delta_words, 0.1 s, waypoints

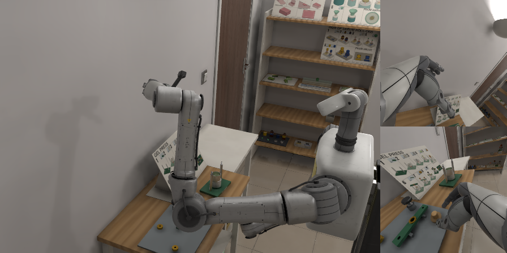R 135 1175 1460, -71 67 21, 28 0 96, 20, tips 14 25 134, 17 76 136, 7 47 80, -11 43 71. L -63 485 1256, 39 45 80, 85 16 -50, 104, tips 9 10 133, 25 -112 135, 7 -113 135, -11 -113 131. Base. Camera 1252, 1 44 90, 100 -3 0

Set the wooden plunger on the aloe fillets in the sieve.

R left 6 down 4 away 9 tipright 1 open 1t500499500i499499500m500501500r500500501 L away 1 tipaway 0
